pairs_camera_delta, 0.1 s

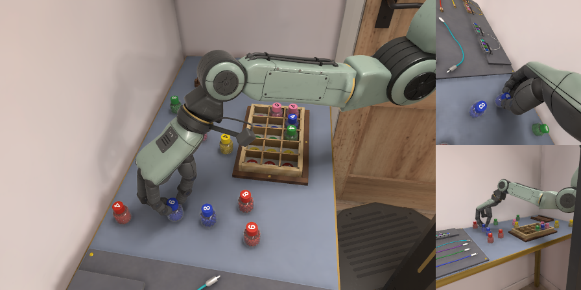R -88 108 637, 2 73 69, -87 35 -35, 13, tips 20 41 148, 31 74 150, 8 72 149, -13 49 73. Base. Camera 574, -8 -70 -71

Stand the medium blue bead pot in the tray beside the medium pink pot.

position x=-1 y=-22 z=-19 grip=-13 thumb thumb_x=+0 thumb_y=+10 thumb_z=-2 index index_x=-1 index_y=-5 index_z=-2 middle middle_x=+0 middle_y=-5 middle_z=-2 ring ring_x=+0 ring_y=+1 ring_z=-2 | base forward=+0 left=+0 turn_left=+0.0
